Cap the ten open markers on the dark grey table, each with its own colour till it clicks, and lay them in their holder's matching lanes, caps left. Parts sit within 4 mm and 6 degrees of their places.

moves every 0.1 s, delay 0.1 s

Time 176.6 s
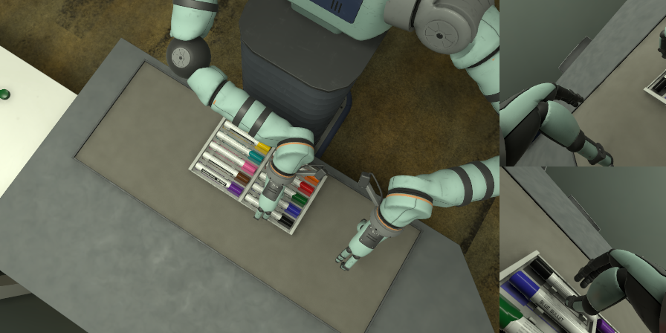C579 R514758276493599487447485417024t513519604i518556606m504555606e473706349 L558733255500600500554500584081t513511603i518413605m504411606e642690297

R498496503t500499500i499503499m500504499
R490485508501501500500t500492500i500509500m500509500
R481474515503502500500t500487500i500514500m500514500
R468472524506503500500t500483500i500517500m500517500e468498511
R457474532508504500500t500482500i500518500m500518500e461499517
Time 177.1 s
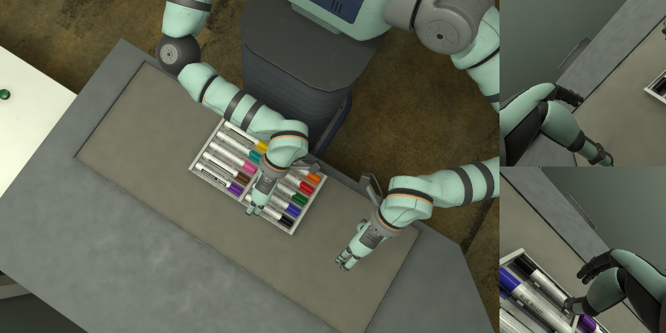C579 R508751280493599490445488417039t513514605i518565605m504565606e468706351 L558733255500600500555500584081t513511603i518413605m504411606e642690297

R451478535508504500500t500481500i500518500m500518500e459500522
R449481536509504500500t500484499i500515499m500516500e460499525
R449483537508504500500e460496529
R449485538507503499500e460493533 L500498501
R449487539e459491540
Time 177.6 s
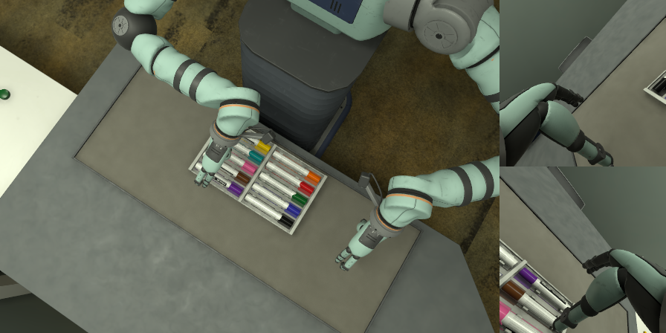C579 R485741297494600502440499420081t513491604i518588605m504588606e445706364 L558733255500600501555500584081t513511603i518413605m504411606e642690297

R448488539502500499500
R447489540500498498500
R449490539499497498500
R453491536498497498500
R460492531497497498500
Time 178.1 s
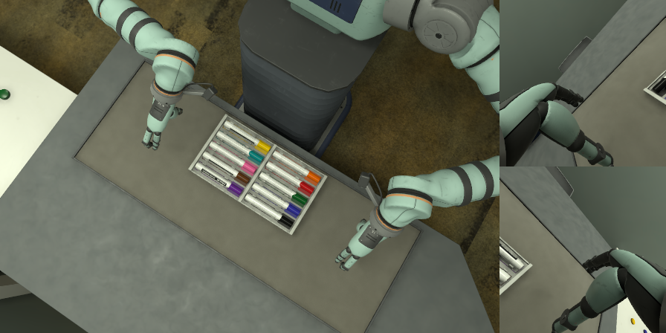C579 R454734320498600504442502418081t513490603i518589604m504589606e424699393 L558733255500600500555500584081t513511603i518413605m504411606e642690297

R472494522498497499500
R484496513499498499500
R493498506499499499500
R498499502
hold
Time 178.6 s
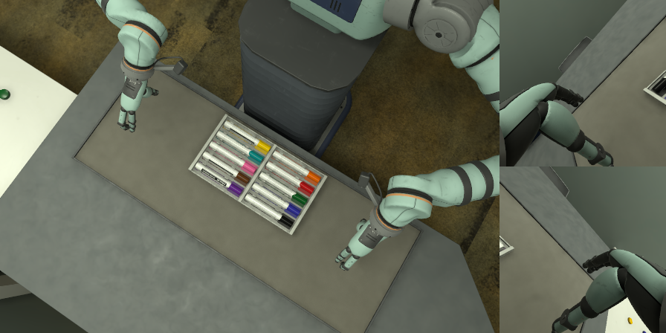C579 R444733329500600500446500416081t513490603i518589604m504589606e418693413 L558733255500600500554500584081t513511603i518413605m504411606e642690297

hold
hold
hold
hold
hold
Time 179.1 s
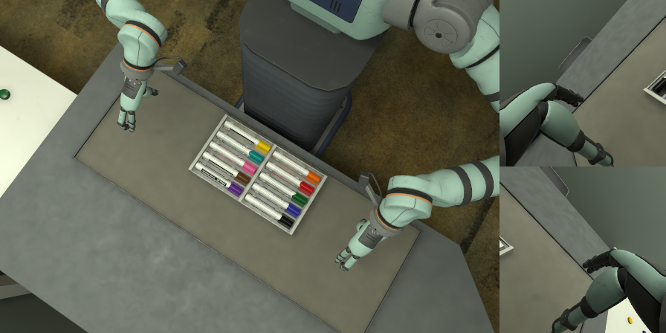C579 R443733329500600500446500416081t513490603i518589604m504589606e418693413 L558733255500600500555500584081t513511603i518413605m504411606e642690297

hold
hold
hold
hold
hold
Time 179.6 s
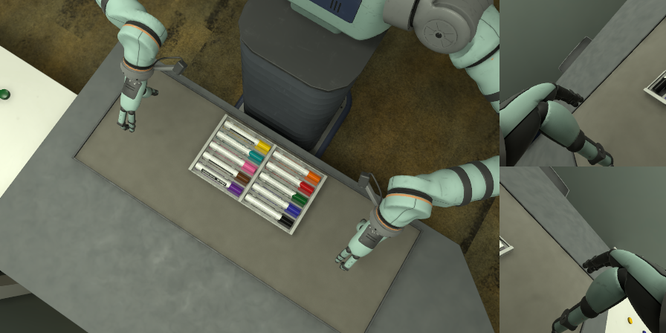C579 R443733329500600500446500416081t513490603i518589604m504589606e418693413 L558733255500600500554500584081t513511603i518413605m504411606e642690297

done
